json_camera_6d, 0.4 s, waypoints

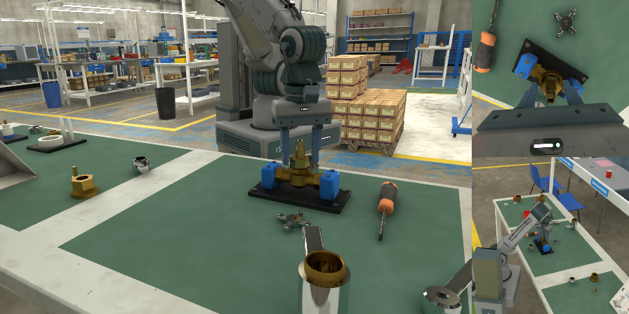R 135 1 722, 4 95 32, -99 7 -9, 52. Base. Camera 325, -4 -95 -32
{"arm": {"position": [0.135, 0.001, 0.722], "rotation": [0.104, 0.311, -0.945, -0.994, 0.073, -0.085], "gripper": 0.052}, "base": [0.000, 0.000, 0.000]}

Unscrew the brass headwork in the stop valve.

{"arm": {"position": [0.135, 0.001, 0.721], "rotation": [-0.733, 0.247, -0.634, -0.679, -0.208, 0.704], "gripper": 0.052}, "base": [0.000, 0.000, 0.000]}
